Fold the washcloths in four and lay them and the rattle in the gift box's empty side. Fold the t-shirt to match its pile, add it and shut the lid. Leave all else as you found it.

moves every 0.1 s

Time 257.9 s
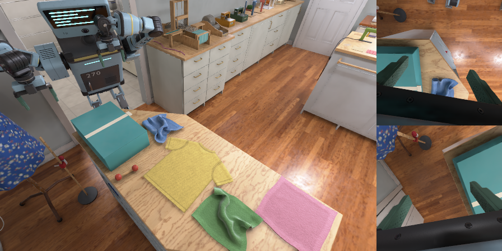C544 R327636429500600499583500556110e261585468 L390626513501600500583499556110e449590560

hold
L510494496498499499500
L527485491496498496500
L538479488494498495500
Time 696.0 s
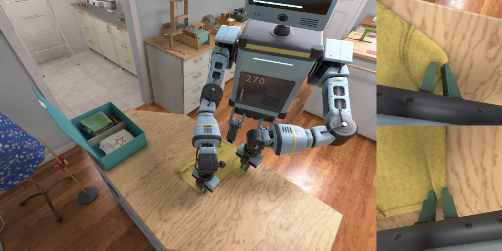C544 R518700353500600500570500429013e526623426 L570700383499600500570500428013e646628377

R500503500500500500497
L500502499500500500497
R500503500500500500497
L501502500500500500497
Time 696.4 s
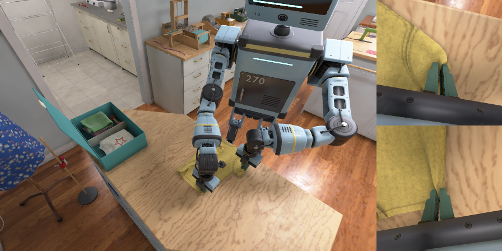C544 R518700353499600500570500429005e526623426 L570700383499600500570500428006e646628377

R500503500500500499497
hold
hold
hold
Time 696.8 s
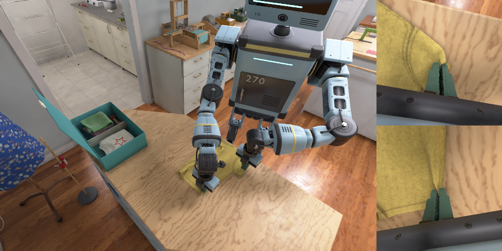C544 R518700353500600500570500429003e526623426 L570700383499600499570500428004e646628377

L501502499501499499508
R500503501500500500508
L501502500500500500508
hold
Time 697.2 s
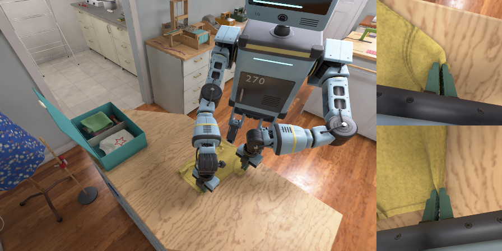C544 R518700353500600500570500429004e525623426 L570700383499600500570500429004e646628377

R500503500501501500508
hold
R500503501500500500500
hold
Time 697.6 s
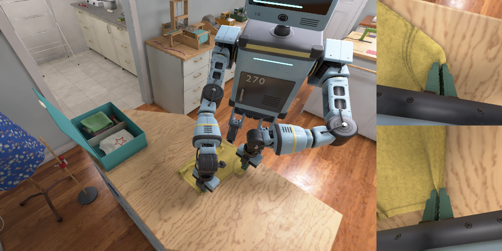C544 R518700353500600500570500429004e527624426 L570700383499600500570500428004e646628377

hold
hold
R499503500500500500504 L501502500500500499504
hold
hold
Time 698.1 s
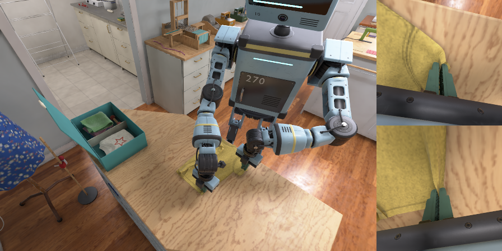C544 R518700353500600500570500429003e526623426 L570700383500600499570500428004e646628377

hold
hold
R499501501 L499498500
R499500501 L498494501
R499497502 L496488503
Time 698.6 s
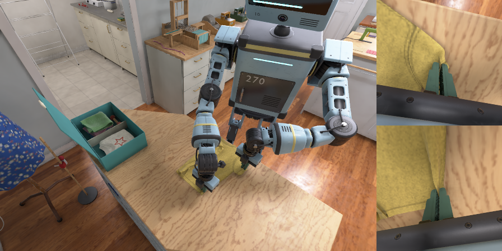C544 R518700353500600500570500429003e525623426 L569698383500600500570499429004e645627377

R499495502 L495483504
R498494502 L494482505
R499494502 L494483505501500500500
R498494502 L494484505
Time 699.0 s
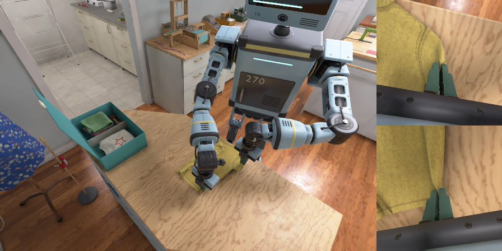C544 R517697354500600500570500429003e520621428 L567690385500600500570500429004e644624376

R498494502 L493485506
R499495502 L490488508
R498495502 L488490510
R498496503e493493501 L488492511e487494502
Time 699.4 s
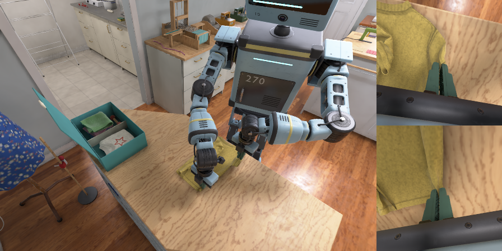C544 R516694354500600500570500429003e516619429 L562685389500600500570500428004e640622377

R497496504 L488492511
R496497504 L487492512
R496498504 L487492512
R496496504 L487493512
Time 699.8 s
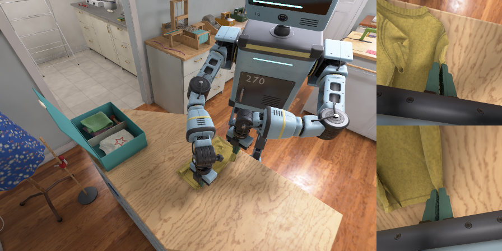C544 R515693356500600500570500429003e512617430 L557681395500600500570500428004e634620378

R496496504 L487495511
R497498503 L487500512
R496499504 L488505513
R496501504 L488508513
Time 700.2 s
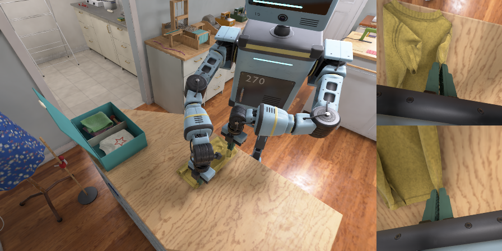C544 R513692358500600500570500429003e509615432 L552682400500600500570500428004e628620381

R495502504 L488508513
R495503504 L488508513
R496503504 L488507512
R497502503 L490505510
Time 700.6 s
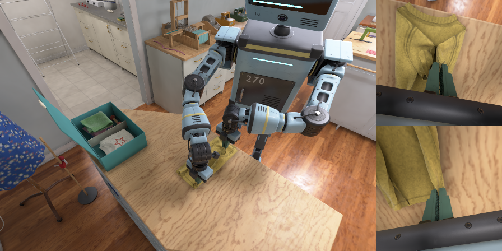C544 R511693360500600500570500429003e506616433 L546685406500600500570500429004e622623385

R497502503 L493504507
hold
L499501501
hold
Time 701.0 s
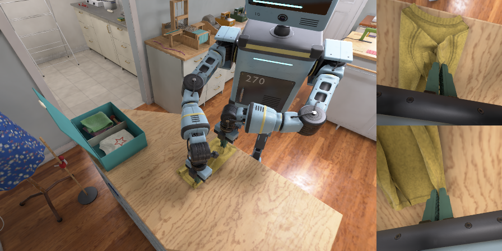C544 R511693360500600500570500429003e505616434 L545685407500600500570500429004e620623387

hold
hold
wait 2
R500501500 L499502501
R499502500 L498504503
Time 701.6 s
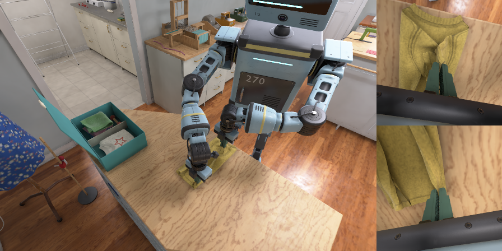C544 R511693360500600500570500429003e505616434 L545686407500600500570500429004e620623387

R499503501 L496506505
R498503502 L495507506e494500504
R498504502 L494507506
R498505502 L494507506
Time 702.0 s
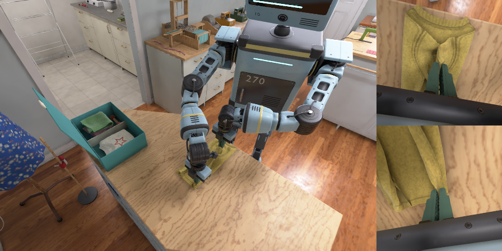C544 R510694361500600500570500429003e505617434 L543689410500600500570500428004e617624389

R499505501 L495508506
R499504501 L496509504
R500504501 L496509504
R499505501 L496509505
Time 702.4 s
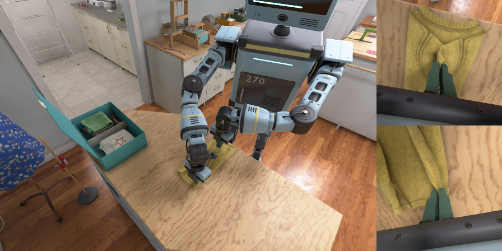C544 R509696361500600500570500429003e505618434 L541692412500600500570500428004e615626392

R499504501 L497508504
R500503501 L498506502
R500501500
hold
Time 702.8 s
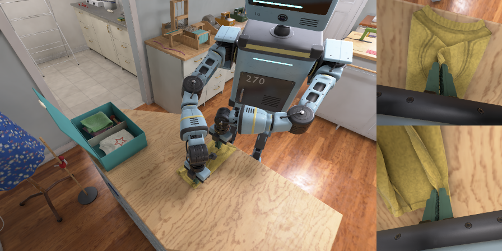C544 R509698361500600500570500429003e505618434 L540695413500600500570500429004e614628393

hold
hold
R499500500500500500532 L500500501500500500531
R497500503 L497500503
R495499505 L494499506
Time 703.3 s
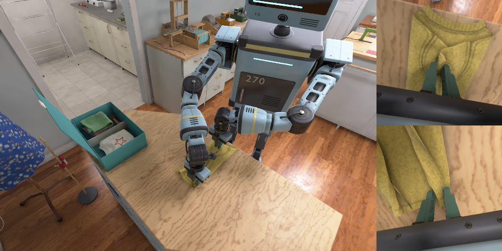C544 R509698362500600500570500429025e504618435 L540695414500600500570500428018e614628393

R493499506 L493499507
R493499506 L494499506
R497499504
hold
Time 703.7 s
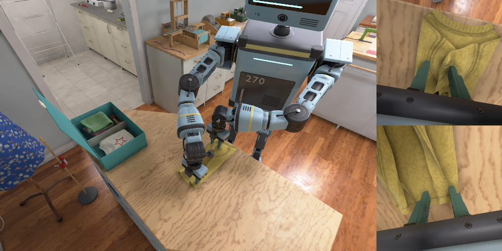C544 R506697364500600500570500429035e501618437 L537694416500600500570500428035e611628395

R500500500 L500500500
hold
hold
R498499503 L499497501
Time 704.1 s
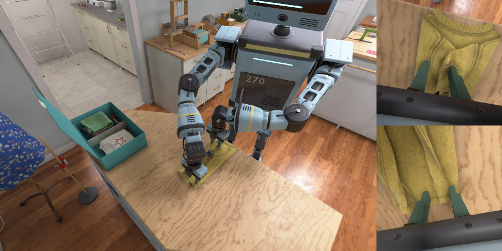C544 R506697364500600500570500429035e501618437 L537694416500600500570500429035e611628395

R495496506 L498492501
R492490509 L497485502
R493484511 L497481503
R497480512e483483510 L502481502
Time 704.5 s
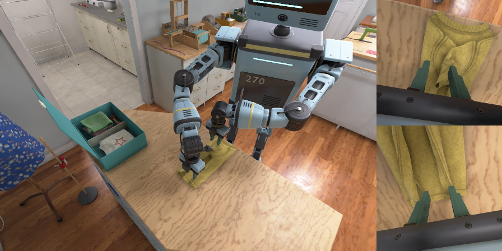C544 R504692369500600499570500429035e495614441 L536687417500600500570500428035e611625395

R500479512 L509483500
R500479514 L514484497
R499480516 L515484496e513489486
R499482518 L516484496
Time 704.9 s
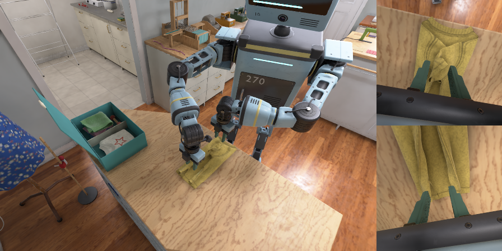C544 R504683375500600499570500429035e488607447 L542680416500600500570500428035e615621390

R499483518 L516484497
R499482517 L515485497500500500500
R499482517 L515484497
R499482518 L516484497
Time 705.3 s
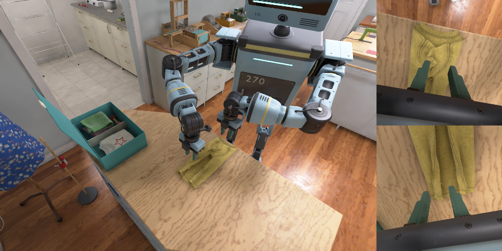C544 R503675383500600500570500429035e481603454 L549673414500600500570500428035e621618385

R499482518 L515485497
R499482517e491487515 L515485496
R499482518 L516484496
R499485515 L513486497
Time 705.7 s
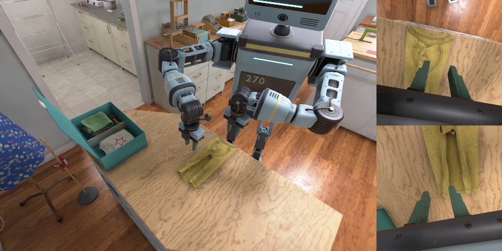C544 R503667391500600499570500429035e477597461 L556666413500600500570500428035e627614381

R500490511 L510491498
R499493506 L506495499
L502498500
hold
hold
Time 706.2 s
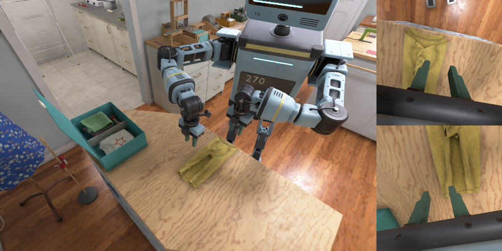C544 R503664393500600500570500429035e476596464 L558664412500600500570500428035e629613379

R503501499500496500495 L501500496500502501495
R506501497499492500500 L502501492500505501500
R510501495498487499500 L505502488500508502500
R512501495497484499500 L506502485500510502500
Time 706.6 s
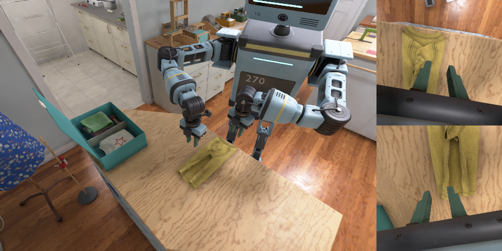C544 R505665392501600498578499438030e476597463 L559665409498600500564501424030e632614378

R513502494497483499500 L506502484499510502500
R514502494497482499500 L506501484499510503500
R513502494497482500500e503499494 L506502484499511503500
R513501495497482500500e503498494 L506502484500511502500
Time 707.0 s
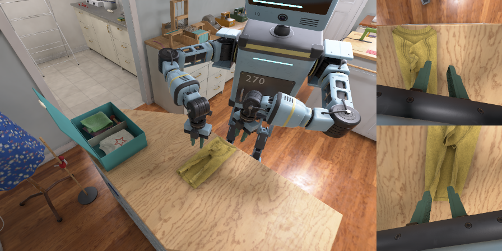C544 R511666390502600494592496461030e477597461 L562665402494600499551503414030e638614375

R513501495497482499500 L506502484500511502500
R513501494497482499500 L506501483499511503500
R513502494498482499500 L507501484499511503500
R513502494498482499500 L507502484500511502500
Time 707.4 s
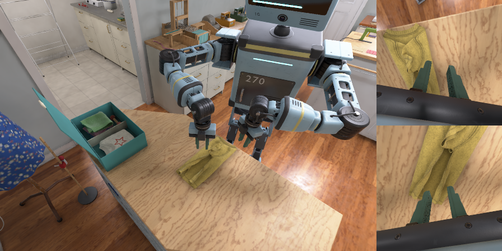C544 R517666387505599491599494488030e478598458 L564666395490600500536504407030e645614373

R514502495497482499500 L506502484500511502500
R513502495497482499500 L506502485499510503500
R513501495497482499500 L506501485499510503500
R514501494497482499500e505500494 L506502484500511502500
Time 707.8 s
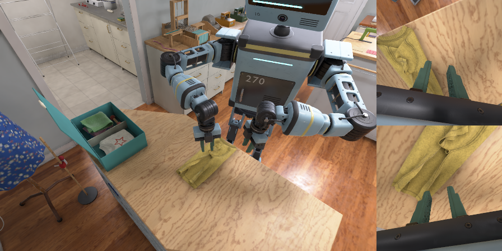C544 R523667385509599489598493516030e480600456 L567667388486599501520504402030e651614372

R514502494497482500500e505499493 L506502484500511502500
R513502495497482500500 L507502484499511502500
R513503496497483499500 L507503484499511503500
R513500495497483499500 L506501484499510503500e512497499
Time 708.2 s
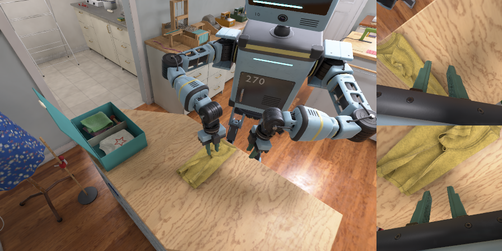C544 R529668382513598487590494543030e482601453 L570668380483598503502504400030e657615371

R513501495498482499500 L506502484500510502500
R513502494497482499500 L506501484500511502500
R514503495497482499500 L507502485499511503500
R514501495497482499500 L507502484499511503500
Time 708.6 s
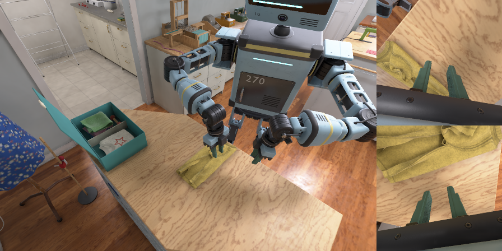C544 R535669380518598488574495567030e484603450 L572668373480598506486503401030e661614371

R513501495497483500500 L506502485500510502500
R513502495497483500500 L506501485500510502500
R513502495497482499500e507501492 L507501484499511503500
R513501496497483499500 L506502485499511503500
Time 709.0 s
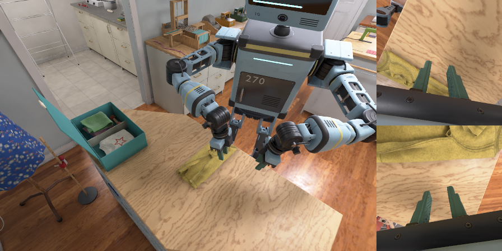C544 R541669377522597489554498584030e487604447 L575669366477597509469501405030e665615371

R510501497498486499500 L505502488500508502500
R507501497499490500500 L504501491500505501500
R504500498499495500500 L502500496500503500500
L500500499
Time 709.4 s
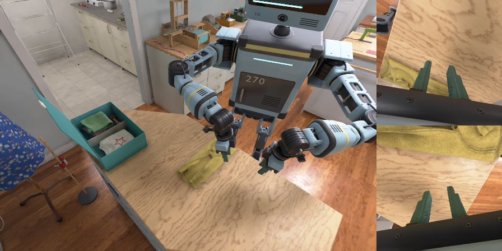C544 R544669376524597490539500592030e489605445 L576669362477597511461501408030e666616371

hold
hold
B499500499
B495501491
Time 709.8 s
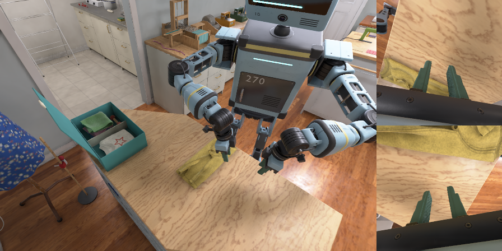C544 R544670376524597490540500592030e489605445 L576670362477597511460501408030e666616371

R500500501 B486503476
B476506459
L501498503499500501500 B469509447
B464510438
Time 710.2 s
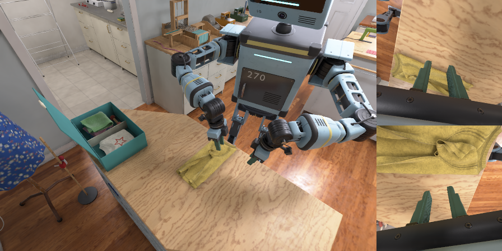C544 R537669395522597486552500585030e492605467 L567669377478597513448500414030e659616373

B462510435
B463510436
B468509443
B474507454
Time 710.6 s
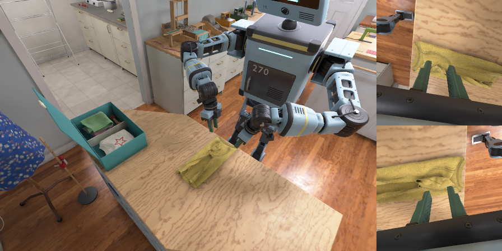C544 R533669423519597482567500574030e502605502 L559669399480597517433500426030e648616378

B483505470
L499501498 B492502486
hold
hold
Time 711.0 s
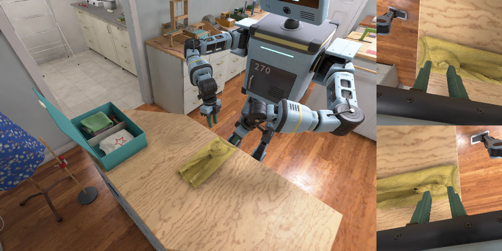C544 R533669428518597482570500571030e506605512 L558669403481597518430500428030e645616380

hold
hold
hold
hold
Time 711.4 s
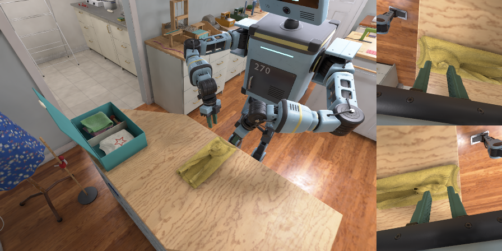C544 R533669428518597482570500572030e506605512 L558669403481597518430500428030e645616380

hold
R501505499 L499505501
R502510497 L498510502
R503516495 L498517502
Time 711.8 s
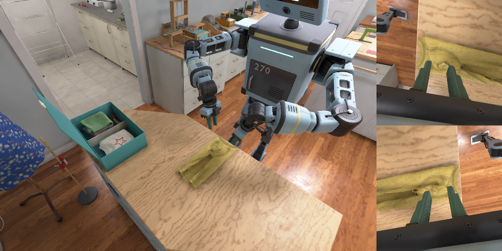C544 R533672427518597482570500572030e506606511 L557672404481596518430500428030e644617380

R504520494 L497521502
R505523494 L496522503
R505522494 L496522504
R505522494 L496522504
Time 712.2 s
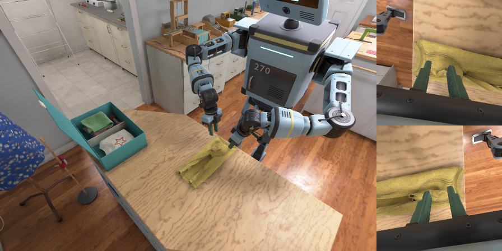C544 R535682424518597482570500572030e509612508 L555682406481596518430500428030e643622382

R505522494 L497523504
R504522494e507509491 L497522503
R504523494 L496523503
R503522496 L498523501
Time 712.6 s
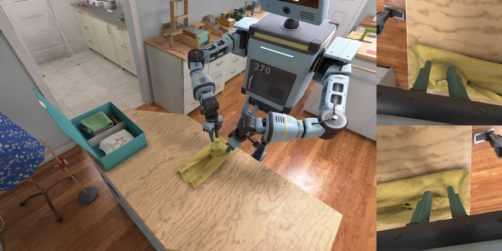C544 R537692422518597482570500572030e512617504 L554692407481596518430500428030e641627385

R501522499 L500522501
R500518500 L500517500
R500513500 L500512500e497502502
R500507500 L500506500e498499500
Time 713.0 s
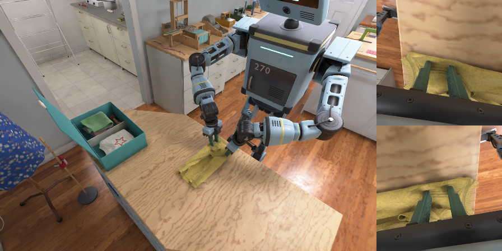C544 R537699421518597482570500572030e514621503 L554699407481596518430500428030e640630386

L500502500
hold
hold
L500502500500500499500
hold
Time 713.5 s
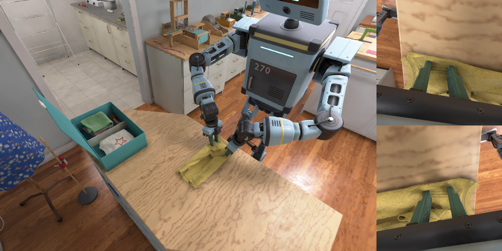C544 R537699421518597482570500571030e514621503 L554699407481597518430500428030e640630386

R500502500
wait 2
R502502502 L502502502
R503502504 L504502504
R505502506 L506502506
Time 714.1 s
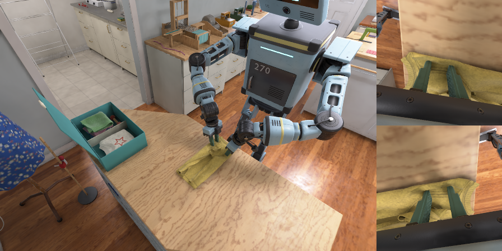C544 R538699422518597482570500571030e513621503 L554699408481597518430500428030e640630386

R507502508 L508502508
R508502509 L508502509
R507502508 L508502509500500500500
R507502508 L509502509
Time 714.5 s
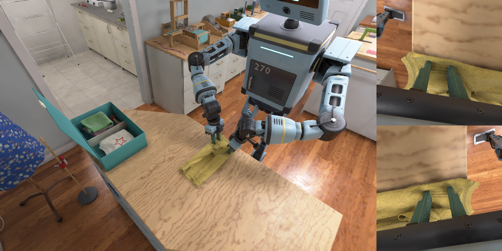C544 R541699425518597481570501571030e512621505 L557699411481597518430499428030e643630385

R508502508 L509502508
R506502507e498497502 L507502507
R504502506 L505502505
R502502504
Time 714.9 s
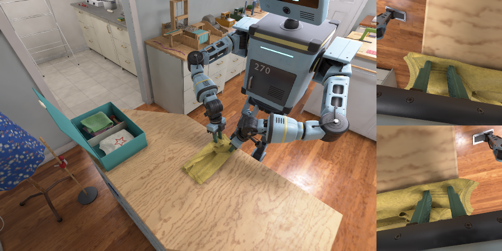C544 R543699427518597481570501571030e511620507 L560699414481597518430499428030e645631385

L502502501
hold
hold
hold
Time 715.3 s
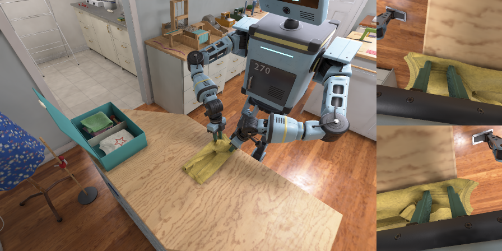C544 R543699428518597481570501571030e511620507 L560699414481597518430499428030e645631384

R501495502 L501495501
R501488503 L502487501
R501479503499500500500 L502479500499500501500
R503476504497500502500 L503477501498500503500
